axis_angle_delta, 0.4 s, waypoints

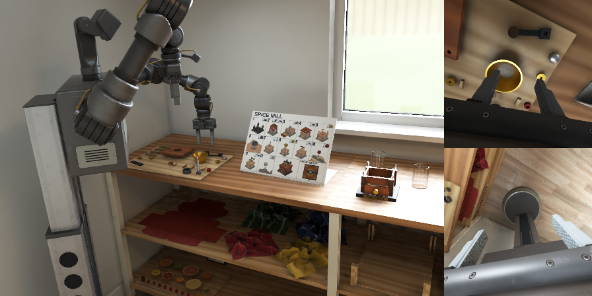R 317 -18 469, 0 0 -100, 0 -100 0, 110. L 494 548 111, 0 -1 -100, 85 -53 0, 60. Base. Camera 204 -1420 755, 18 93 -33, 98 -21 -6

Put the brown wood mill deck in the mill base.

right position: 0.0 0.0 0.0
left position: -10.2 12.2 -2.8; rotation: 0.00 -0.03 -1.00 9.3
base: 0.0 0.0 0.0
